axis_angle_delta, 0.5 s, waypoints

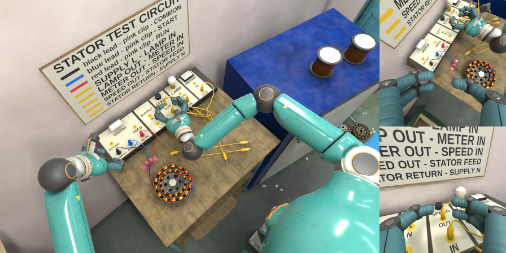R 712 -86 100, 92 -38 -10, -38 -92 1, 29, tips 0 -24 130, 12 22 131, -12 24 131. L 637 214 217, 23 -46 -86, -92 -39 -4, 29, tips 0 24 130, 12 -23 131, -12 -22 131. Base. Camera 253 241 942, 34 -32 -88, -73 -68 -3

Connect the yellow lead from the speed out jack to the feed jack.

right position: -3.7 2.7 2.2; rotation: 0.75 0.49 -0.44 28.0; gripper: 2.9; thumb: 0.0 0.0 0.0; index: 0.0 0.1 0.0; middle: 0.0 0.0 0.0
left position: 0.0 0.0 0.0; gripper: 2.9; thumb: 0.0 0.0 0.0; index: 0.0 0.0 0.0; middle: 0.0 0.0 0.0
base: 0.0 0.0 0.0
